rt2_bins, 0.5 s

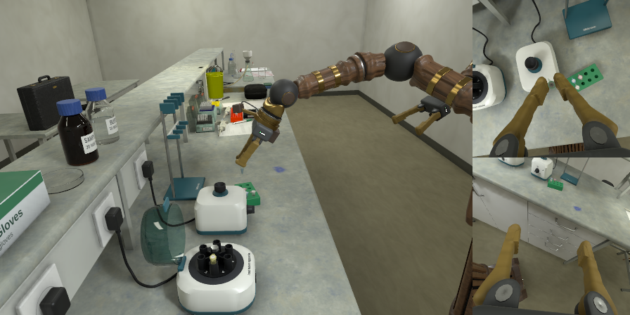R 375 -50 189, 46 74 -49, 85 -52 2, 100. L 598 481 178, 38 37 -84, 70 -71 0, 12. Camera 2 1026 533, 69 -61 -40, -68 -74 -5

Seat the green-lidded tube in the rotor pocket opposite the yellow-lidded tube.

0 128 128 128 128 128 128 0 68 201 137 128 127 130 232
